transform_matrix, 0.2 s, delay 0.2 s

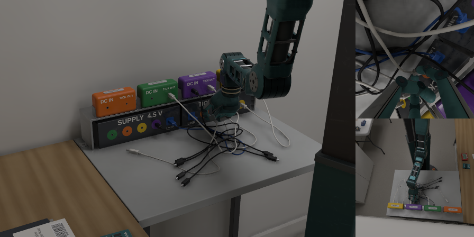R 440 -231 863, 60 -24 -77, 71 -28 64, 20, tips 0 30 107, 12 7 153, -11 6 152. Base. Camera -411 1004 1563, 57 -70 -43, -77 -63 0
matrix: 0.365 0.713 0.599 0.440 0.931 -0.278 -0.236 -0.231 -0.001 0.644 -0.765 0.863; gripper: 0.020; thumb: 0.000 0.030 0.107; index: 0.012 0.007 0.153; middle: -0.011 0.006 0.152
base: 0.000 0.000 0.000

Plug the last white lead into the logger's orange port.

matrix: 0.332 0.726 0.603 0.448 0.943 -0.258 -0.209 -0.236 0.004 0.638 -0.770 0.866; gripper: 0.006; thumb: 0.000 0.030 0.106; index: -0.004 -0.003 0.143; middle: 0.004 -0.002 0.144
